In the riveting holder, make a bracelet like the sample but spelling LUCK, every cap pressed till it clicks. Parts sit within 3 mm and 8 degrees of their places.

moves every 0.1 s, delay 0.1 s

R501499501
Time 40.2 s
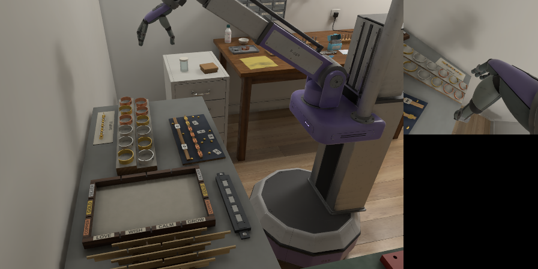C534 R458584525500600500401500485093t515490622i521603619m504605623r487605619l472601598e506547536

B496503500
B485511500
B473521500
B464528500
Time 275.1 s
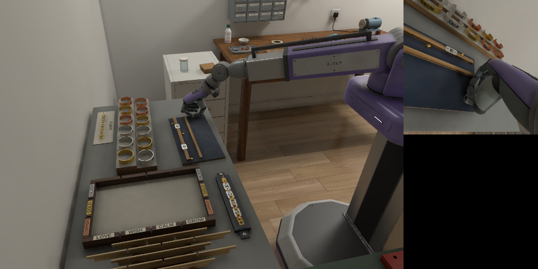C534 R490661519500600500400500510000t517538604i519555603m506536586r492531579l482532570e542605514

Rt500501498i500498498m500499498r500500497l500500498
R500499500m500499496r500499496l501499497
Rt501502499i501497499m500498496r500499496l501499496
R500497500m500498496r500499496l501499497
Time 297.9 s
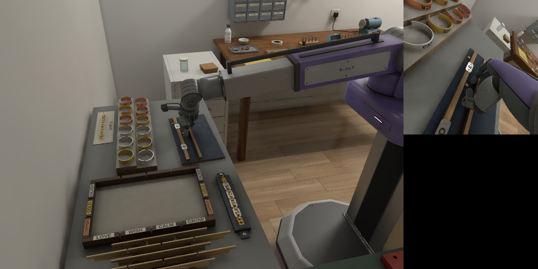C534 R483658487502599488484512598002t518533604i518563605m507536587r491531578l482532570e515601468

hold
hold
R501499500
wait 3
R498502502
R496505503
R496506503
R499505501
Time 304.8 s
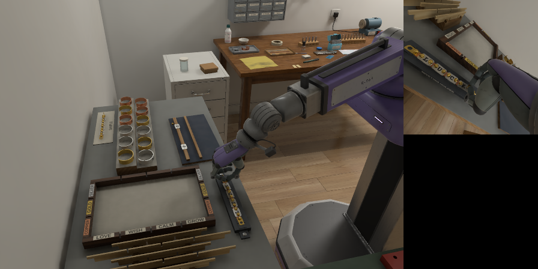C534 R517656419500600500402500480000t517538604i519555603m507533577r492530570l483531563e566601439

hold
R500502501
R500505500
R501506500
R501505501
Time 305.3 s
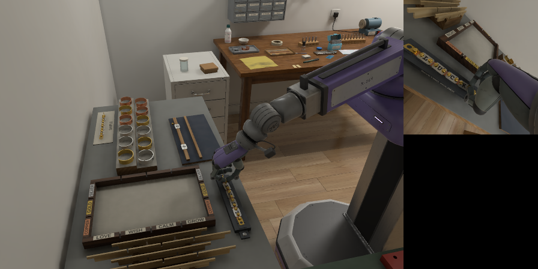C534 R517658418500600500402500480000t517538604i519555603m507533577r492530570l483531563e565601439

hold
hold
hold
R500502501t501507496i501494497m500500501r500500499
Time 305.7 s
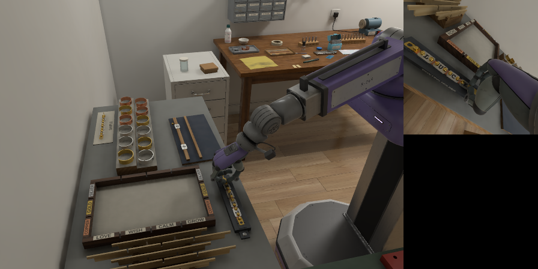C534 R517659418500600500402500480000t517538604i519555603m507533577r492530570l483531563e565603439

R500505501t502514491i502488492
R500507501t503519486i504483487m500500498r500500496l501500498
R500509501m500499496r500499496l501500497
R500511501m500499496r500499496l501500497
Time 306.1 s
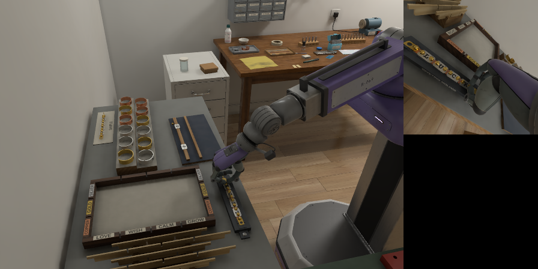C534 R517659418500600500402500480000t518539603i520555603m507533577r492530569l483531561e565603439

R500512501t503519487i504482486m500499496r500500496l501500497
R500512501t502519488m500500496r500500496
hold
R500509501
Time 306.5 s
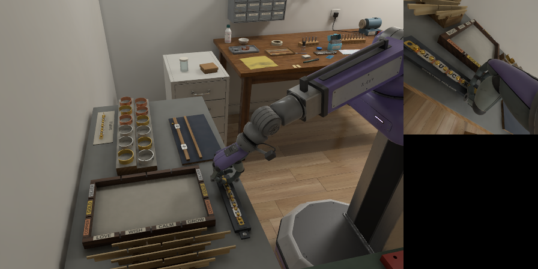C534 R517659419499600499402499480000t518539602i520555602m507533572r492529565l483531558e565604439

R500505501
R500502501
R500500501
hold
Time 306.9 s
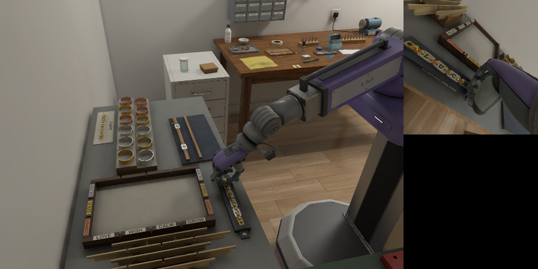C534 R517659418500600499402500480000t518539603i519555603m507533571r492529565l483531557e565603439

hold
hold
Rt501510494i502490493
Rt500500499i500500499r500500501l500500501
Rt500499500i500501500r500500501l500500501
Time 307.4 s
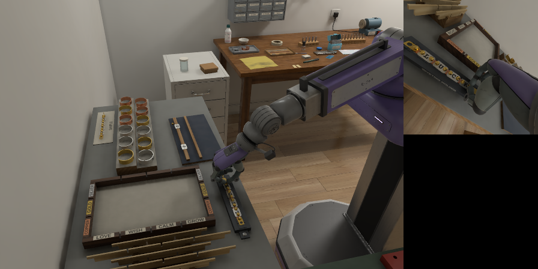C534 R517659419500600500402500480000t518539603i520555603m507533571r492529565l483531557e565603439

Rr500500499l501500500
Rt500498500i500501501r500500499l500500499
Rt500498501i499502501
Rt500494500i499506502m500500501r500500501l500500501
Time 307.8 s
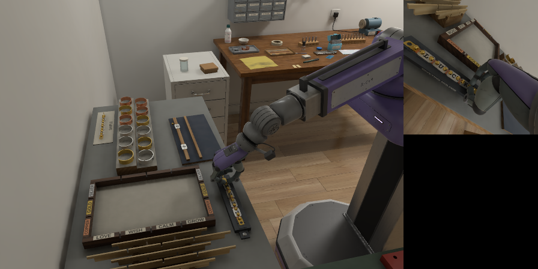C534 R517659419500600500402500480000t518537603i520556603m507533571r492529565l483531557e565603439

Rt500495502i498510503m500500503r500500503l500500502
Rt499497500i498510502m500500508r499501509l500501509
Ri499504501m499503512l500500506
R500498500i500499500r499502508l500501509
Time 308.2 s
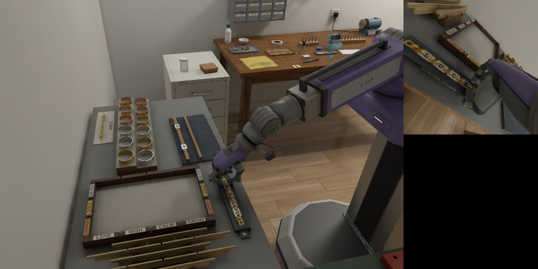C534 R517660419500600500402500480002t518532604i518566605m507533576r492529571l482531562e565603439

R500496500m499502506l500501506
R500494501m500501503r500501503l500501502
R501492501t500500501m500501503r500501502l500501502
R498489506500496500500m500501503l500501502
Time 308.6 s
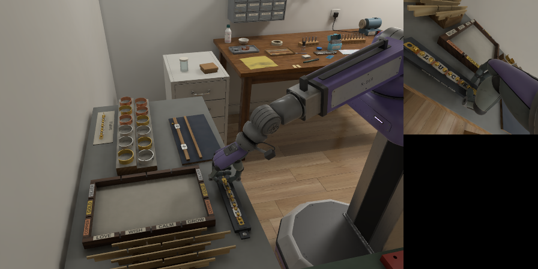C534 R517658418500600500402500480002t517533603i518564605m506535584r491531577l482532568e565602438

R493486515500488499500l500501503
R485485528501482498500
R477488541501479498500
R472493550501479498500
